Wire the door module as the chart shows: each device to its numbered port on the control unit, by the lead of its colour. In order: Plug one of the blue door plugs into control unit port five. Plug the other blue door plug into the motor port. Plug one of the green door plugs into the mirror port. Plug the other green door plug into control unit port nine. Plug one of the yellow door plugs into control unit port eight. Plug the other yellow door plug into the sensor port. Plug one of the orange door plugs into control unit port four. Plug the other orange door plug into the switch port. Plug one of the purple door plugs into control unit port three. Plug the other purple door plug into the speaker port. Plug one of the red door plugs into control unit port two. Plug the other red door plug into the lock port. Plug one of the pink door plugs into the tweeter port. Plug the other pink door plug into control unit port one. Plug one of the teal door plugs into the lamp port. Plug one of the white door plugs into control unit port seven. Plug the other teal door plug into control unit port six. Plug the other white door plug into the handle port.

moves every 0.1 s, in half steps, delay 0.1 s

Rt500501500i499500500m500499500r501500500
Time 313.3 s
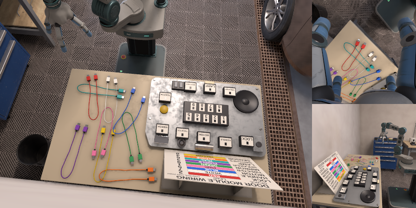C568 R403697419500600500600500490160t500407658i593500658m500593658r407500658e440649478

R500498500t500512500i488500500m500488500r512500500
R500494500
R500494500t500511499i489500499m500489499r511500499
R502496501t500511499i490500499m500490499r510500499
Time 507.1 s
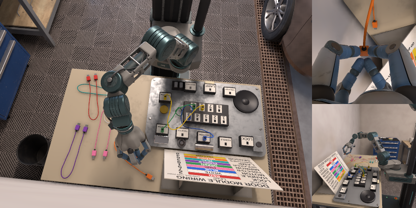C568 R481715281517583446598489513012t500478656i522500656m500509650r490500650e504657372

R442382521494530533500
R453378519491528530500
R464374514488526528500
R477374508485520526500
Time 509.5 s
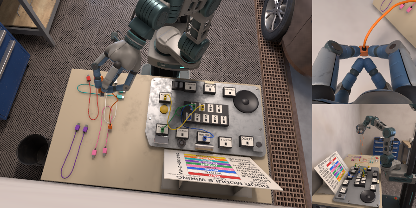C568 R461650327442559444581533451012t500478656i522500656m500509650r490500650e546642410

R501508554502512501500
R509518547503510499500
R519526540504506498500
R531538526505500496500
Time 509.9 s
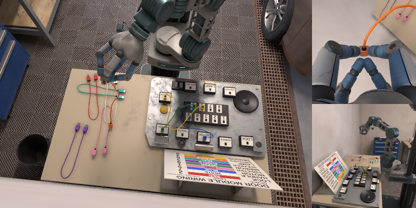C568 R463653337438559448577533446012t500478656i522500656m500509650r490500650e553642416

R539548515509496494500t500516493i474500485
R548556501510490492500
R555564494511486491500
R563574493515482489500
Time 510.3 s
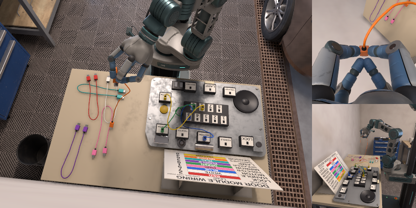C568 R472663339443564448581533452012t500478656i522500656m500509650r490500650e557642420

R572582491519478486500
R580588490524476487500
R587592490526474487500
R594586490528468488500
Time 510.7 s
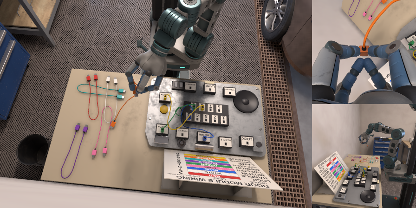C568 R488681337457576451590531470012t500478656i522500656m500509650r490500650e559643425

R599576491527464489500
R605564492525460493500
R611556494525458495500
R614552494530458499500
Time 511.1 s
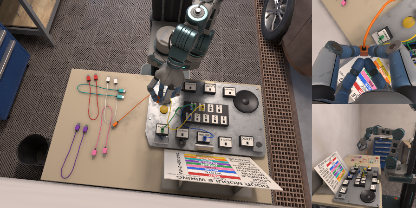C568 R510697335475587457596528501012t500478656i522500656m500509650r490500650e558642427

R615552492532458503500
R618554491536460508500e506502456
R619558493539462515500
R621564494538468522500
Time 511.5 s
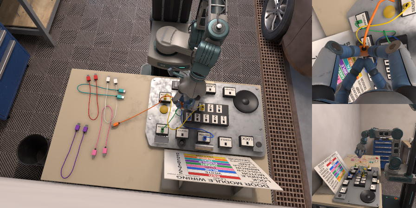C568 R534708334482595474590527536012t500478656i522500656m500509650r490500650e558642423

R617568489538474526500
R611578491533482530500
R601588494529488532500
R574590495523494530500
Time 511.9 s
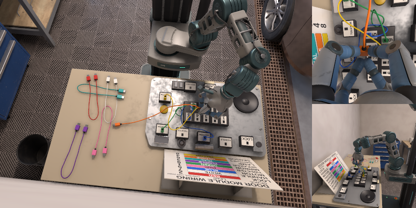C568 R561726332464593496574531559012t500478656i522500656m500509650r490500650e572651398

R549582495518498527500
R523550499510500517500
R507518500
hold
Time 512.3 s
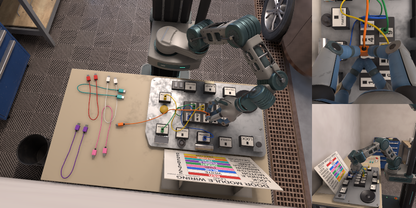C568 R567738332452588504569535563012t500478656i522500656m500509650r490500650e581659387

hold
R500500500
hold
R500504500
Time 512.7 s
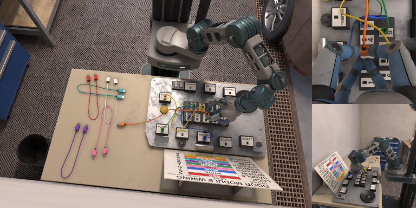C568 R567737332452588504570535563012t500478656i522500656m500509650r490500650e581659387

R506516499502498504500
R510522500504498505500
R508516498
hold
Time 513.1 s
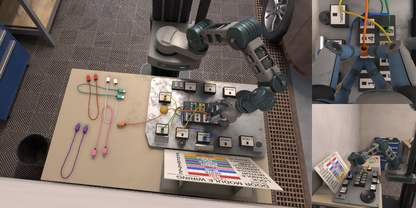C568 R568741332450587505568536564012t500478656i522500656m500509650r490500650e583661385

hold
hold
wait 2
R497500501
R486500503501498503500t500514493i476500487m500491495r509500495
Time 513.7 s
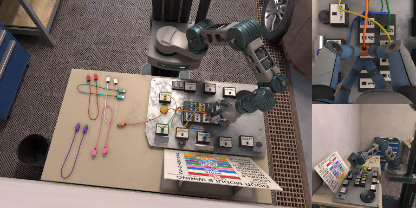C568 R568741332450587505568536564012t500478656i522500656m500509650r490500650e583661385

R473500503501498506500t500513494i478500488m500493496r507500496
R463502504500498507500t500512494i480500489m500494496r506500496
R458506505500498510500t500511495i481500490m500495497r505500497
R462512505500500510500
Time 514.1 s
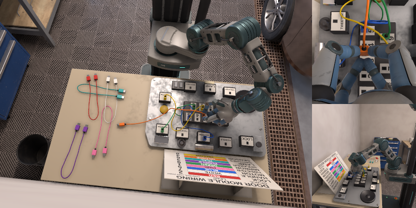C568 R561742333446584505565539565013t500478657i522500656m500510651r490500651e581660386

R469518503499500509500i482500490m500496497r504500497
R482524502500498507500t500510495i482500491m500496498r504500498
R493526503501498506500
R500522500m500496498
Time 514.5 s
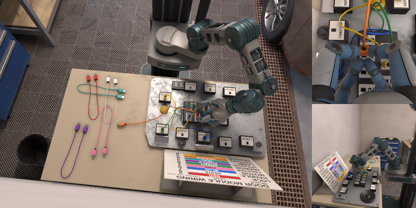C568 R557746333441581504563542565014t500478656i523500656m500510651r489500651e582661385

R502518501i483499491
R500516500
R500514500t500512495i483500492m500495498
R500510500
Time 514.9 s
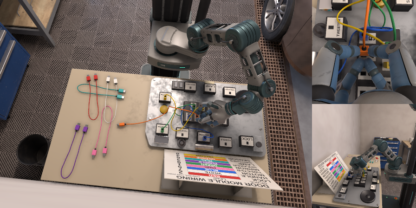C568 R557749333441581504563542565014t500478656i523500656m500510651r489500651e582663384

R500508500
R500506500
R500504500499500497500
R500502500500500490500
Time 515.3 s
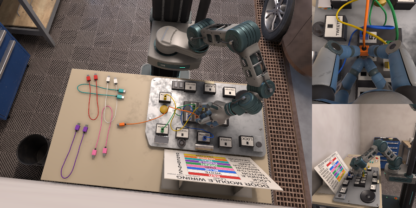C568 R557751333441581504563542565013t500478656i523500656m500510652r489500651e583663384

R500500500498500482500
R500500500498500474500
R502498501499498470500
R503498499499498466500
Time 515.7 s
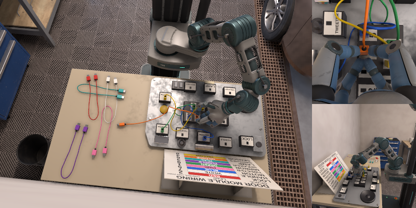C568 R557750333452588503568535565013t500478656i523500656m500510652r489500651e578659387

R504496501498500464500
R503496499499500463500
R502496501497498462500
R497496501497500462500
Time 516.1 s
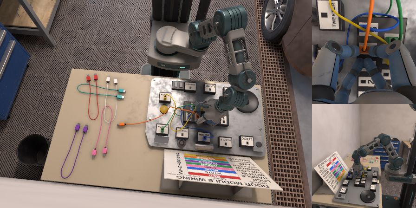C568 R558750333475597502574518565013t500478656i523500656m500510652r489500651e569653393

R497494501498500460500
R496494499497500459500
R496496499497500462500
hold
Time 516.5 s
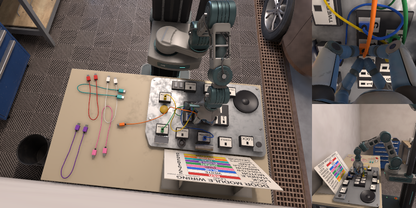C568 R558748333502600499576499565013t500478656i523500656m500510652r489500651e559649397

R500500500501498496500
R504502501501498503500
hold
R502502501500500500500
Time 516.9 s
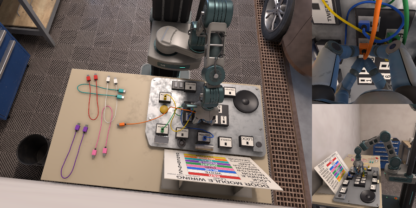C568 R558748333506600499576496565013t500478656i523500656m500510652r489500651e556648397

hold
hold
hold
R503502499503500507500t500519491i473500485m500486491r514500492
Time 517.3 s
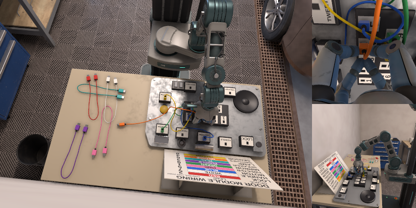C568 R558748333506600499576496565013t500478656i523500656m500510652r489500651e556648397

R504504498505498511500t500523488i467500480m500481487r520500487
Rt500523487i466500479m500481486
R503504499501500503500r519500487
R502506501
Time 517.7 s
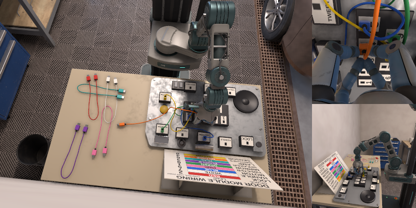C568 R558749333501600501576499565011t500479656i522500656m500509651r491500651e558649396

R503512499
R500516500
R500518500
R500516500
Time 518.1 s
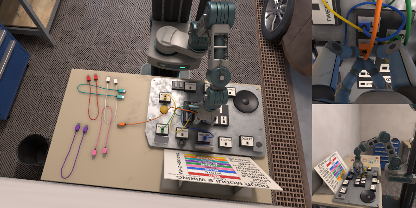C568 R559750333500600500576499565010t500479656i522500656m500509651r491500651e558649395

R500518500
R498520499
R497520501
hold
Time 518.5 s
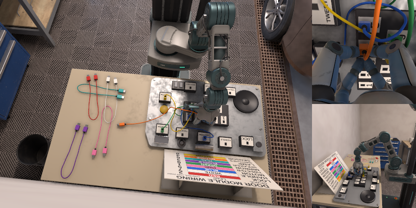C568 R559751333500600500576500565010t500479656i522500656m500509651r491500651e558649395

hold
R499506502
R499500502e501504503
R497496501e502508504
R497494501e501502503
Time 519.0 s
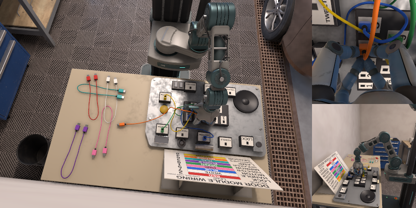C568 R559751333500600501576499565010t500479656i522500656m500509651r491500651e558650395

hold
hold
R500496500
hold
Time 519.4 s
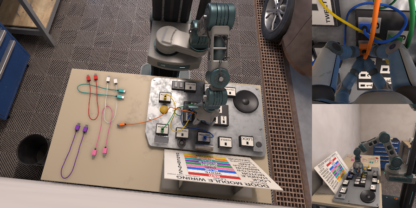C568 R558751333501600501576499565011t500479656i523500656m500509651r491500651e558650395

hold
Rt500520489i469500481m500484489r516500489
Rt500509495i483500491m500498498r502500498
Rt500496500i500500499m500514505r486500505
Rt500492501i506500501m500520506r480500506
Rt500493502i507500502r483500506
Rt500494501i506500501m500510503
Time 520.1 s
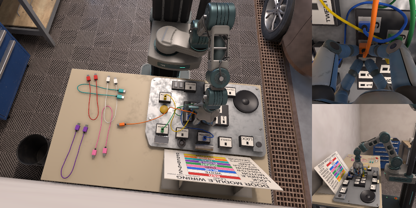C568 R559751333501600501576499565026t500474656i525500657m500519654r480500654e558650395

Rt500498500i505500501
Rt500501500
hold
hold
hold
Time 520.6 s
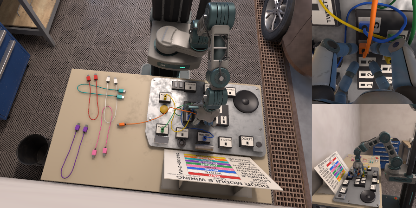C568 R558750333501600501576499565039t500471658i531500658m500529657r471500658e558650395

R499482502497500501500t500499500i502500500m500502500r498500500
R499458502490500500500
R499424502480500501500r499500500
R492402502473506501500i501500500
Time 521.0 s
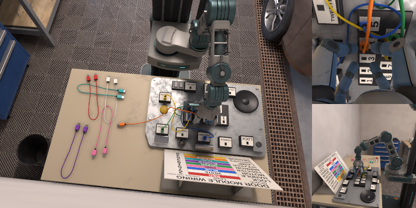C568 R558745333500600496576503565041t500470658i532500658m500530657r469500658e558648399

R460410502473526501500i499500500
R428434502477550499500t500503500i495500500m500496500r504500500
R416462498480564498500t500505499i493500498m500494498r507500498
R423478495482568497500t500502500i496500500m500497500r503500500
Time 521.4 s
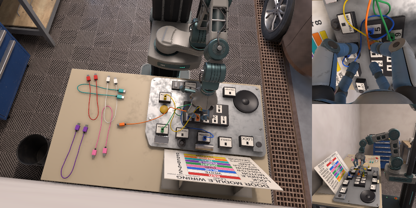C568 R548728333497597477590513543038t500472658i530500658m500529657r471500658e558643415

R429488497483570496500t500505498i493500497m500494498r507500497
R431492498483570496500t500499500i500500501m500500501r499500500
R431496498483568496500m500501501r498500501
R429496497482568495500t500498501
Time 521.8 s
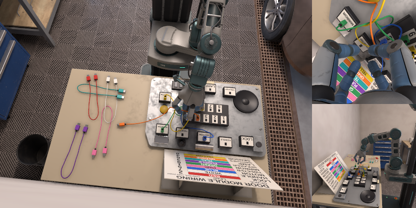C568 R533725332486594469599512492032t500474657i525500657m500525657r476500656e557642419

R427498496481568496500
R427498496481568496500
R427500496479568495500
R425500497476568496500
